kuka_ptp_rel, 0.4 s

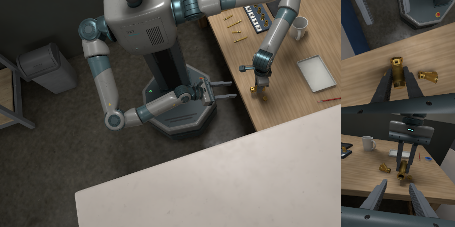R joints 64 2 -95 106 43 -27 22, 374 346 99, -9 91 -41, 100 9 -1, 60. L joints -30 91 15 129 82 -78 -52, 378 482 68, -1 -1 -100, -100 4 1, 30. Torso joints 710. Camera 1033 223 1446, -40 -13 -91, 14 97 -20

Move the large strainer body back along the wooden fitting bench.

R: PTP_REL {A1 -0.02, A2 0.04, A3 0.03, A4 0.09, A5 -0.05, A6 -0.04, A7 0.02}
L: PTP_REL {A1 -2.17, A2 3.61, A3 0.63, A4 -16.47, A5 5.68, A6 4.56, A7 -41.72}
L: GRIP(20.0)
